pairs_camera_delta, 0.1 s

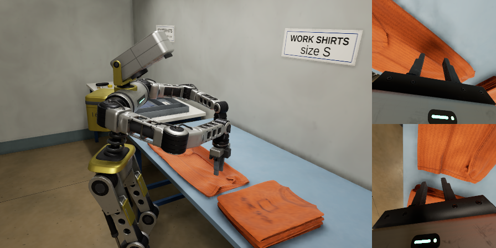R 145 206 1205, -3 94 34, 53 -28 80, 36. L 177 109 1482, -3 94 35, 82 22 -53, 46. Base. Camera 724, 2 -94 -34

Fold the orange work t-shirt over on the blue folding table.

R: position x=+5 y=-6 z=+17 rotation rx=-0.1 ry=-2.2 rz=-1.3 | L: position x=-1 y=-1 z=+2 rotation rx=-0.1 ry=+0.0 rz=+0.0 | base forward=+0 left=+0 turn_left=-1.8
